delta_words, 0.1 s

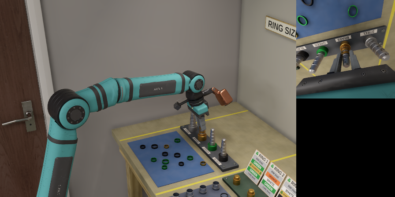R 194 920 1649, 19 98 7, -36 0 93, 24. Camera 999, -2 43 90, 100 4 0

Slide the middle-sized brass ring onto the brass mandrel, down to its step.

R down 2 close 10
